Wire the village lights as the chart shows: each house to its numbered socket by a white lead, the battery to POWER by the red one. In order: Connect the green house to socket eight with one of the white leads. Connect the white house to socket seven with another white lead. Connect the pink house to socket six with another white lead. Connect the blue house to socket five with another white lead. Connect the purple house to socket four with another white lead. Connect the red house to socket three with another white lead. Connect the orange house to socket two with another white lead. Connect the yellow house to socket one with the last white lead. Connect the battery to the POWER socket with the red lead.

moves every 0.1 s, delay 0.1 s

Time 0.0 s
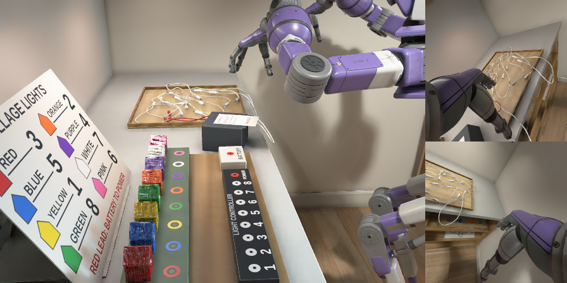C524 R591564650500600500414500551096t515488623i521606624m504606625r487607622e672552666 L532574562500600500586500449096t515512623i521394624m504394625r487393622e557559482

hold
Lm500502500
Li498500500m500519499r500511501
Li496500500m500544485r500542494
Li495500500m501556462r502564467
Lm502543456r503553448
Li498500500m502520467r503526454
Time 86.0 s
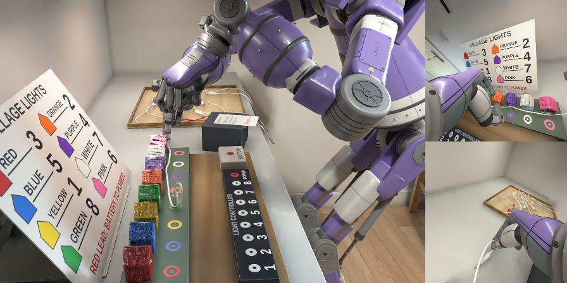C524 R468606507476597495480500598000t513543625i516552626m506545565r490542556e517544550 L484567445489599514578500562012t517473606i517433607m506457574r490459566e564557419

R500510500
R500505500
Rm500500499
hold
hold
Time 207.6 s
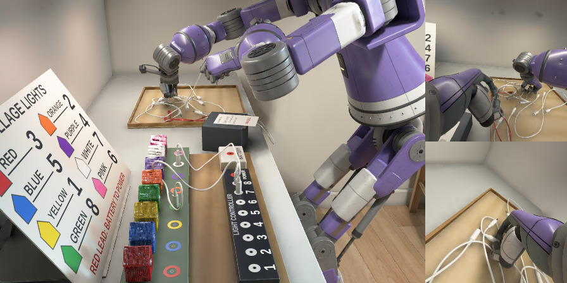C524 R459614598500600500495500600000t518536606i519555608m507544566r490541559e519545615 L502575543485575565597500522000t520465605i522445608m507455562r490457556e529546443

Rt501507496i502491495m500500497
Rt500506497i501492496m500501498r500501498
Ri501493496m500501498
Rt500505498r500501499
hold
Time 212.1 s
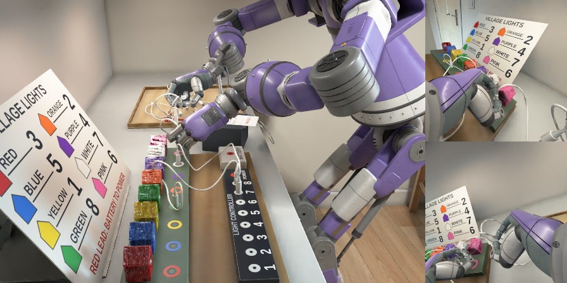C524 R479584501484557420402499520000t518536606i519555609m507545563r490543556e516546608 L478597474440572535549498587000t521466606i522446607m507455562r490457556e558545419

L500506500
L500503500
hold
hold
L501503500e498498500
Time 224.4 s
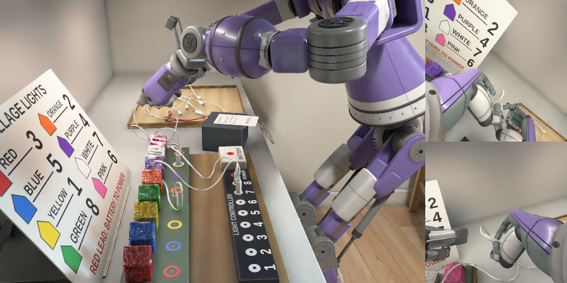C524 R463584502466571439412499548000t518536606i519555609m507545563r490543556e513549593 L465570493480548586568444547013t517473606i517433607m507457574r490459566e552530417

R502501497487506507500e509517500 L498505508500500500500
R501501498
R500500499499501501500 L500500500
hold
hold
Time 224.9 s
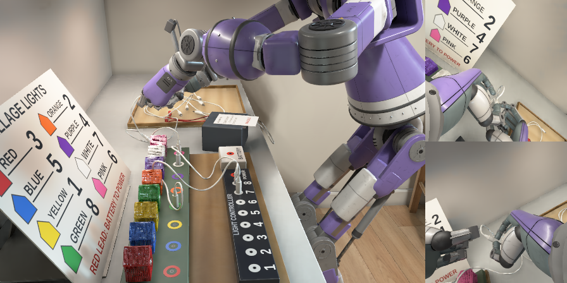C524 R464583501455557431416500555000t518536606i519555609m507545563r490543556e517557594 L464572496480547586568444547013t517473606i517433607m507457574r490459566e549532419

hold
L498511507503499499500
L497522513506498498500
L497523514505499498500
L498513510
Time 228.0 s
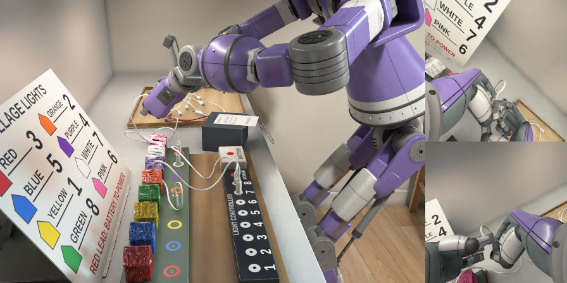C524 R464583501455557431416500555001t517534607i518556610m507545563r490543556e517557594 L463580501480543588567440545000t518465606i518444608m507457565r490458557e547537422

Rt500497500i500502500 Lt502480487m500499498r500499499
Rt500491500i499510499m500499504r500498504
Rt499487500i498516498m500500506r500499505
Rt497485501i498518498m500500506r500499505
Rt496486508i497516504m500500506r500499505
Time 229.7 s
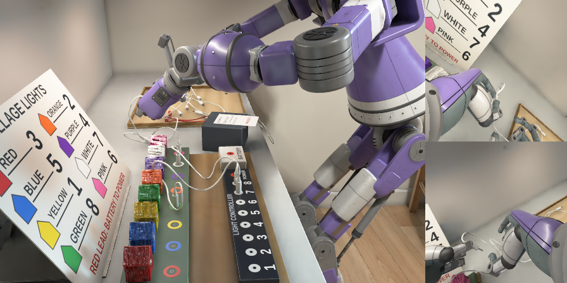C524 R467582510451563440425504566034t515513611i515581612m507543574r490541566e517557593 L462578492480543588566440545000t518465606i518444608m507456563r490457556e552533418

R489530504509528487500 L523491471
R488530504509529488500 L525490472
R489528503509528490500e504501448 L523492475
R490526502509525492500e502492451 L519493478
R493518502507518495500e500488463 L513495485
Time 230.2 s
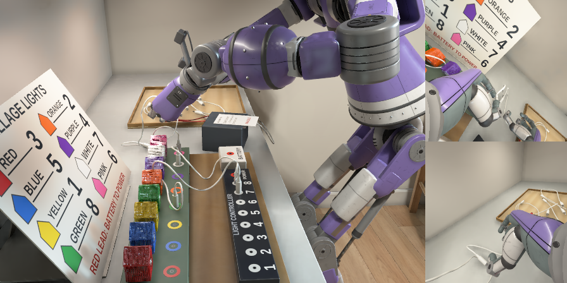C524 R461596513445579473462505592034t515513611i515581612m507543574r490541566e518560573 L472574478479543588566440545000t518465606i518444608m507456563r490457556e565529411

R497508501
R499501501501502499500
hold
hold
L500500499
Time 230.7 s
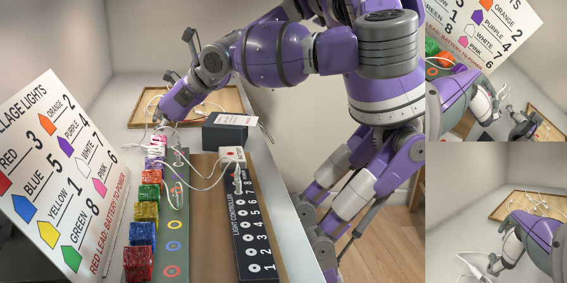C524 R459601514446583487477500597034t515513611i515581612m507543574r490541566e518556564 L476573475480543588566440545000t518465606i518444608m507456563r490457556e569527410

hold
hold
hold
R502493500t501505495i501495495 L512501495i505521484m500499500r500499500
R505484501t502511495i502489495 L525502491
R508475502t502511496i502489496e491487508 L536502486
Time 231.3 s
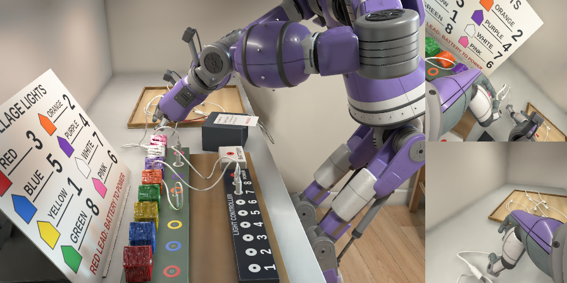C524 R460599514446583487477500597030t516515609i516578610m507543574r490541566e518556564 L479573473480543588566440545001t518465606i518444608m507455563r490457556e574526409

R509472503500499500500t501510498e489484511 L540503483500500501500
R510471506499495501500t500501499i500495500e487482520 L540504472499501504500
R512473508498490502500t500499500e488482529 L538506462499501507500
R513476511498486503500t500498500e491488535 L536506453496500510500e549479503
R513482512498484503500t500502500i500499500 L532506450494499512500
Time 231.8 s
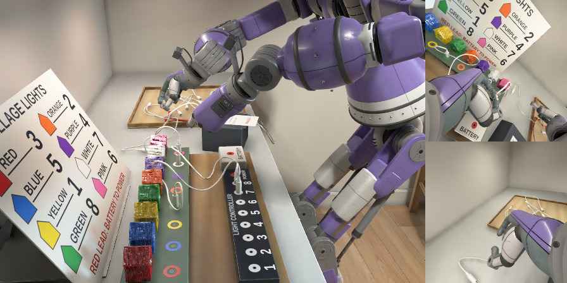C524 R465585516445581480468501595017t517523606i517568608m507543574r490541566e512548576 L499575459477543587571446545001t518465606i519444608m507455563r490456556e597515407

R512486513498483503500t500502500 L531506449490497513500
R511485512498483504500t500504499i501495498m500500499r500500499 L531506448486495513500
R511485512498483504500t500501500i500499500m499500500r500500501 L532505449483494511500
R512485512497483503500t500503499i500497499r500499500 L532505450480492509500
R511486512497483503500t500501500i499502501m500500501r500500501e504489539 L532506451477490506500
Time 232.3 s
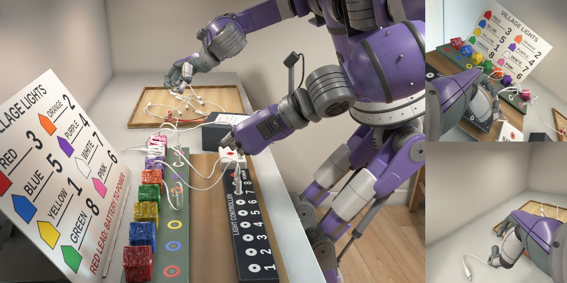C524 R471578521448577463443501582012t517527606i518564606m506543573r490541565e512546592 L513578435462553576575470559001t518465606i519444608m507455563r490456556e617513412

R511486512497483503500i500502501e506487539 L529508454475490504500
R510486511498484503500 L513517468479492502500
R510487510498485503500 L496529482485494501500
R508489509498486503500 L478530497492497500500
R507490507498489502500 L468521505
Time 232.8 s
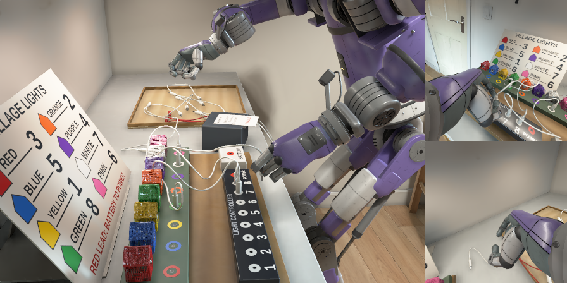C524 R477570527457572446422501563012t517528606i518567608m506543574r490541566e515541611 L522586415448572546567500575001t518465606i519444608m507455563r490456556e616501414

R504494505499493501500 L476510508
R502498502
hold
hold
hold
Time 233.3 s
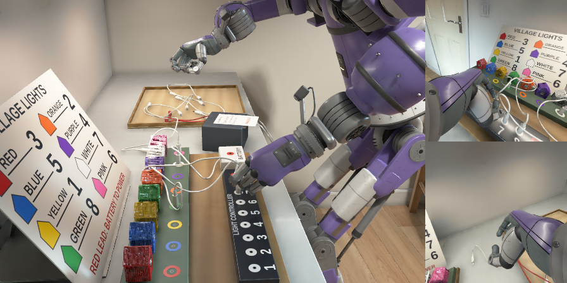C524 R479568528462571440415500553012t517528606i518567608m506543574r490541566e518539618 L513591416448573543566502575001t518465606i519444608m507455563r490456556e605504410

L499505500
L499510500
L499512500501500500500
L500510500
L500508500t502481488
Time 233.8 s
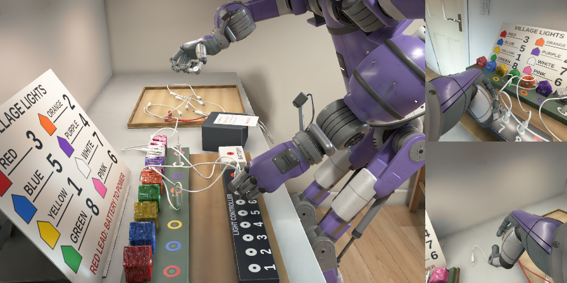C524 R479568528462571440415500553012t517528606i518567608m506543574r490541566e518539618 L512595416448573544566502575001t518465606i519444608m507455563r490456556e603506409

L500506500
L500504500
hold
hold
hold
L501504500
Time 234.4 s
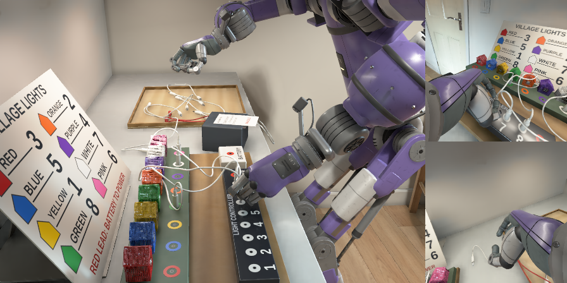C524 R479568529462571440415500553012t517528606i518567608m506543574r490541566e518539618 L512597416448573544566502575001t518465606i519444608m507455563r490456556e602508409

L501507500
L501508501
L500507501
L501508501500500499500
L501508502
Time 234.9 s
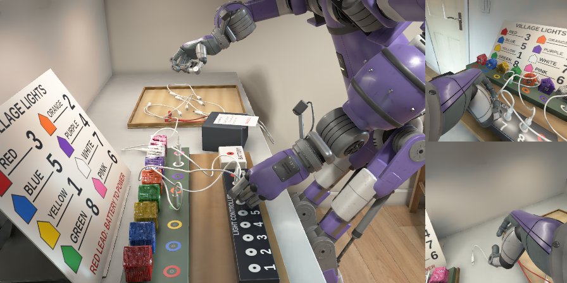C524 R479568529462571440415500553012t517528606i518567608m506543574r490541566e518539618 L512598416447573544566502575001t519465606i519444608m507455563r490456556e601509408

hold
L501507502
Lt499480488i504520486
hold
hold
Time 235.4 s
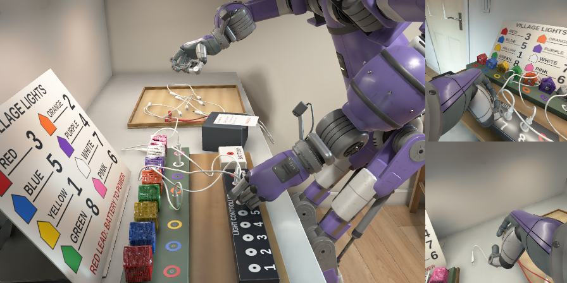C524 R479568529462571440415500553012t517528606i518567608m506543574r490541566e518539618 L513599416447573543566503575001t520466606i519444607m507455563r490456556e601509408

L501505501
hold
L501504501
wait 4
L500502501t499489494i502511493
L500500500t500500499i500501500
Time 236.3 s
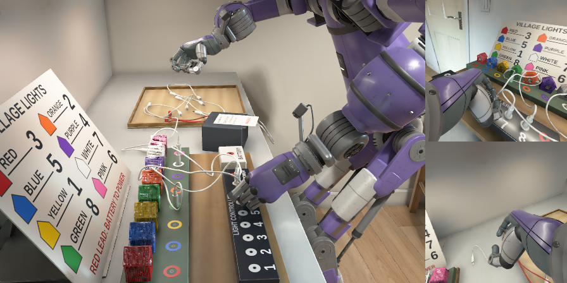C524 R479568529462571440415500553012t517528606i518567608m506543574r490541566e518539618 L513600416448573544566502575001t519466607i519444608m507455563r490456556e601510408

Lt500501500i500499500
L501499500t500502500i500498500
L504495497t500503500i500497500
L508488493t500504501i500497500
L513475489t499507502i499491500m500501504r500502504e522482507
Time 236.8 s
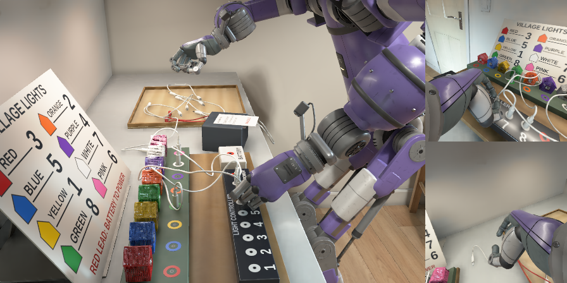C524 R479568528462571440415500553012t517528606i518567608m506543574r490541566e518539618 L514597414448573544566502575006t519469606i519441608m507455563r490456556e603507409

R500500500 L516464487t499504500m500502507r500503506e532478512
L515462488m500502507r500503507e531479513
L511468492500500500500m500501507r500501505e526485512
L505480495r500500504e516492508
Lt499500500m500499504e507499503
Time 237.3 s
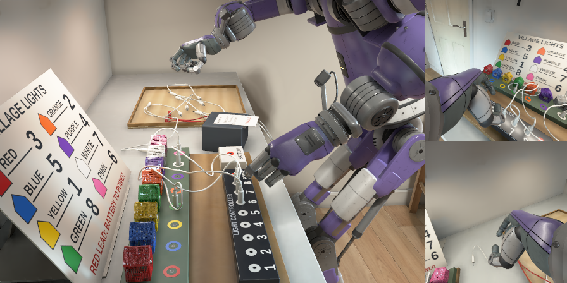C524 R479568529462571440415500553012t517528606i518567608m506543574r490541566e518539618 L521581409448574543565502576013t518473607i518433608m507457572r490460564e616498414

L500499500r500500502
hold
hold
hold
B500503500
B500507500
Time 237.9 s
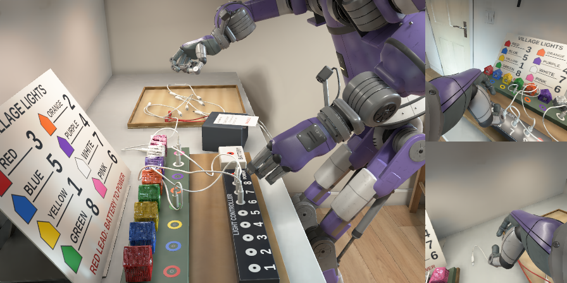C524 R479568528462571440415500553012t517528606i518567608m506543574r490541566e518539618 L521581409448574543566502575013t517473607i518433608m507456574r490460566e617498414

B500513500
B500518500
B500523500
B501527500
B501531501
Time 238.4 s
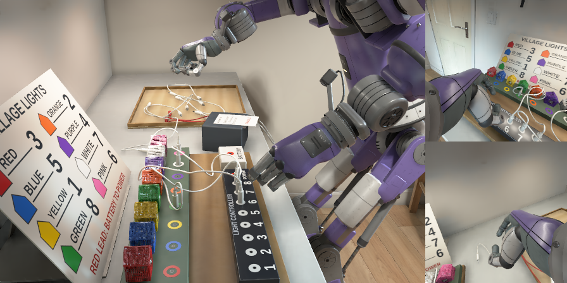C524 R480568520462571440415500553012t517528606i518567608m506543574r490541566e519539608 L521581401448574543566502575013t517473607i518433608m507456574r490460566e617498405

B501534501
B500537500
B500538500
B500539500
B501539501
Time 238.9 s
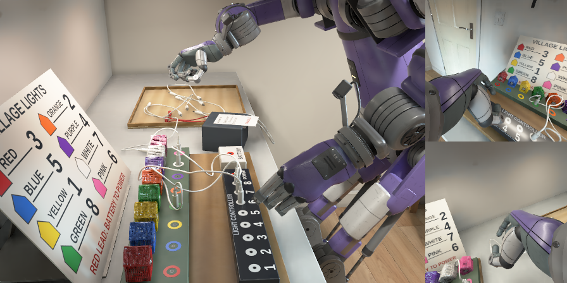C524 R480568504462571440415500553012t517528606i518567608m506543574r490541566e519539593 L522581384448573543566502576013t517473607i518433608m507456574r490460566e618498390

B501538500
B500536500
B500533500
B500530501
B501526501
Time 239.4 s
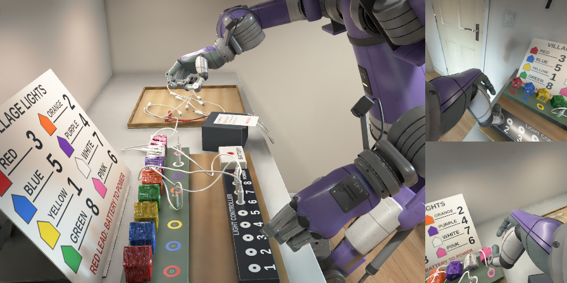C524 R481568484462571440415500553012t517528606i518567608m506543574r490541566e520539574 L523581365448573543565502576013t517473607i518433608m507456574r490460566e619498371

L499500500 B500522500
B500517500
B500513500
B500507500
hold
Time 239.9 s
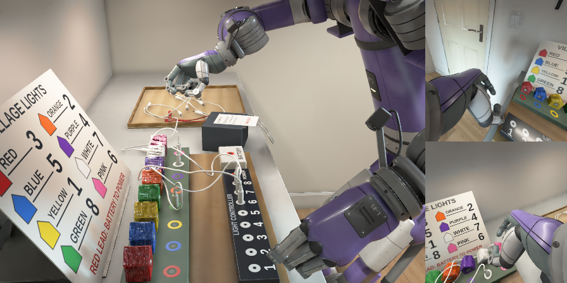C524 R482568473462571440415500553012t517528606i518567608m506543574r490541566e520539563 L523581354448573543565502576013t517473607i518433608m507456574r490460566e619499360

hold
hold
hold
hold
R496504503502504497500 L493498516502501502500
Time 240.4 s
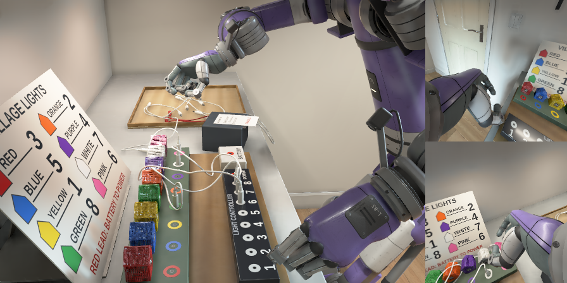C524 R481568473462571440415500553012t517528606i518567608m506543574r490541566e520539563 L523581354448573543565502576013t517473607i518433608m507456574r490460566e619499359

R492508508504509493500 L486496533505502504500
R487511511506514490500 L481495546507503506500
R485513513507516488500 L478494551508503507500
R485514513508517487500 L477494554508503507500
R484514514508517486500e491497481 L477494556508503507500e479517491
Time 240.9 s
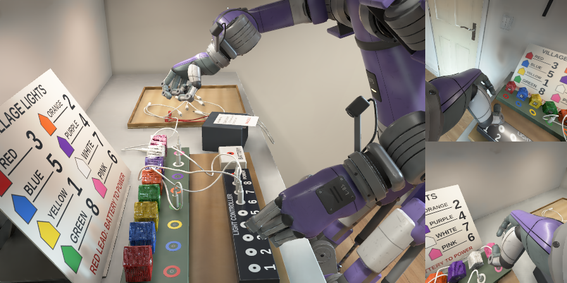C524 R476573478463581454428507569012t517528606i518567608m506543574r490541566e517539555 L515578373444564552568500573013t517473607i518433608m507456574r490460566e610499356

R484514514508517487500e491496481 L477493555508503507500
R484514514508517487500 L476493555508504508500
R484514514508517487500 L477493554508504508500
R483515514508517487500 L477494555508503508500
R483516514508517487500e494496477 L477494556509503507500
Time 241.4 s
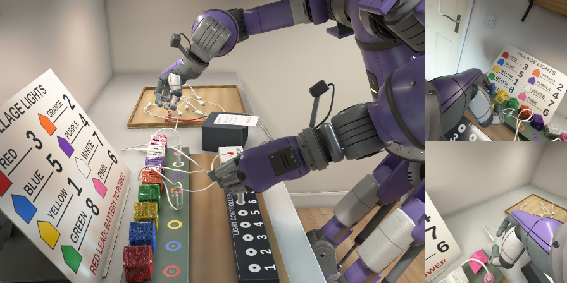C524 R469580485472593474452510587012t517528606i518567608m506543574r490541566e514539547 L504575399440550563572500569013t517473607i518433608m507456574r490460566e600510352

R483516514508517487500e492488476 L477494554508503507500
R483515514508517487500e491483474 L476493555508504507500
R483516514508517487500e493484471 L476494556508504507500
R484518514507516489500e495490468 L477493554508503508500
R487523513506514490500e499501467 L478494553508503507500
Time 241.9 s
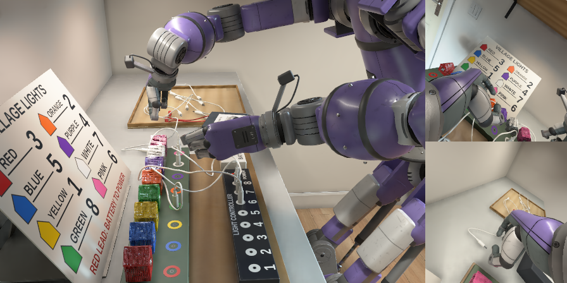C524 R461589493491599494482505598012t517528606i518567608m506543574r490541566e510533534 L492571429439532572576499565013t517473607i518433608m507456574r490460566e581534354

R494528508504509494500e502510476 L479494549507503507500
R499527503 L482494542506502506500
R501517501 L491498524504501503500
R501506501500500500500 L497499510
hold
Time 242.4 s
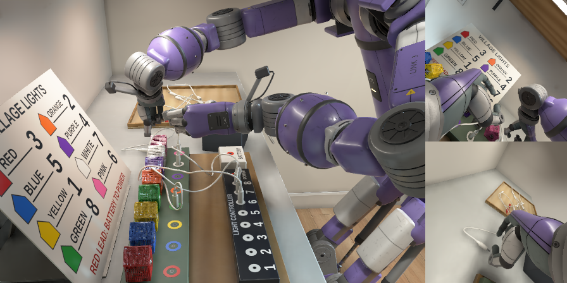C524 R458601497500600500496500600012t517528606i518567608m506543574r490541566e510537524 L482568451439517578579500561013t517473607i518433608m507456574r490460566e565553365

hold
hold
hold
R499514500500504500500
R498528500500507500500
R499534500500507500500
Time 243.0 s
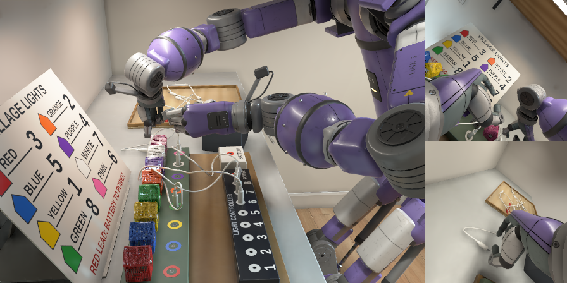C524 R458602497500600500498500600012t517528606i518567608m506543574r490541566e511538522 L482568451440517578579500561013t517473607i518433608m507456574r490460566e565552365

R499530500500506501500
R499521501
R500512500
R500504500
R500502500
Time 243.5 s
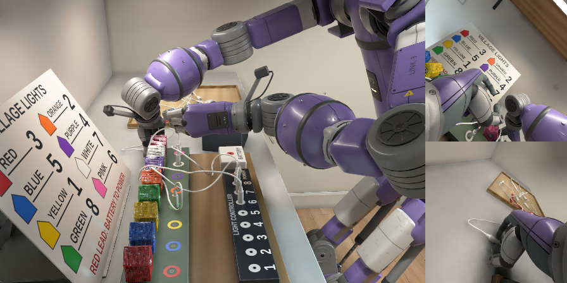C524 R458615498500600500507500600012t517528606i518567608m506543574r490541566e514544514 L482568451440517578579500561013t517473607i518433608m507456574r490460566e565552365

Rt500500501
hold
hold
Rt501505500i500495500
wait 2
Ri500496501
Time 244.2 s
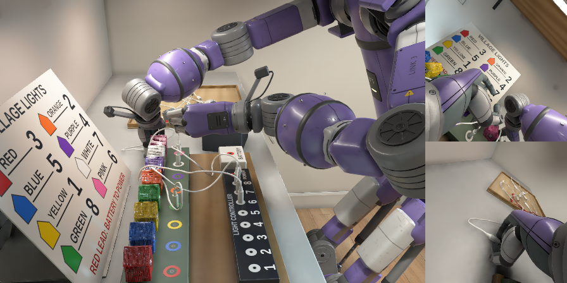C524 R458615497500600500507500600006t518531606i518563607m506543574r490541566e514544514 L482568451440517578579500561013t517473607i518433608m507456574r490460566e565552365

Ri501496501
Rt500501500i501496501
Rt500503500i501495500
Rt500504500i500495500
Ri500498500
